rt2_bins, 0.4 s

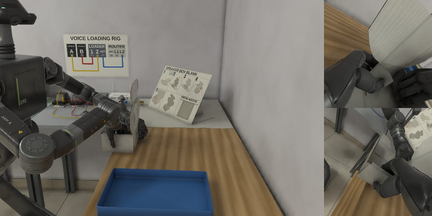R 416 50 35, 0 0 -100, -5 100 0, 3, tips 16 42 121, 21 60 124, 4 61 124, -12 62 120, -27 62 109. L 482 157 52, 5 -96 -27, -100 -6 1, 29, tips 15 -28 123, 21 -71 125, 5 -73 125, -12 -72 122, -27 -74 109. Base. Camera 769 -998 555, -13 94 -31, 99 14 0

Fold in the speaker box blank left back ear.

0 128 128 128 128 128 128 254 128 128 128 128 128 128 128 128 128 128 128 128 128 128 128 130 122 128 127 128 128 188 128 126 128 128 130 128 128 130 128 128 130 128 128 131 128 128 128 128
